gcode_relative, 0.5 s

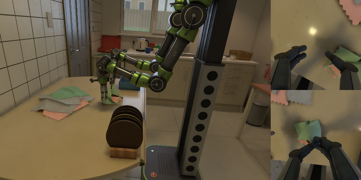R 540 -120 906, 1 20 -98, -3 -98 -20, 0, tips 0 -1 145, 12 1 146, -12 2 147. L 555 103 879, -6 16 -99, 37 -91 -17, 50, tips 0 34 145, 12 -33 147, -12 -33 147. Base. Camera 305 1119 1342, 3 -93 -36, -100 -6 6

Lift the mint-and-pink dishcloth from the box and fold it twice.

T1 G91 G1 X0.3 Y-2.9 Z-1.3 A0.1 B0.1 C-0.2 S0.3
T2 G91 G1 X-11.3 Y-35.5 Z-24.8 A0.6 B0.2 C-2.4 S49.9
